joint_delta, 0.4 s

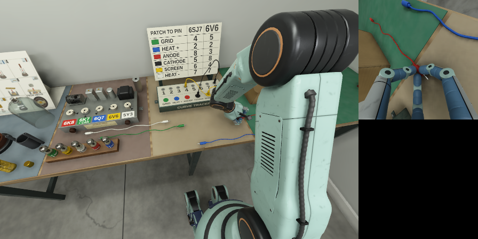R joints 4 27 118 -70 44 -36, 404 -200 20, 4 -67 -74, -3 74 -67, 8, tips 0 -13 143, 11 4 143, -11 4 143. Torso joints 205. Base. Head -10 56. Camera 46 198 621, 55 -10 -83, -17 -98 0

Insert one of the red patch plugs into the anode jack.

R501506499494497506520t500494504i509509506m491509505 B500500500
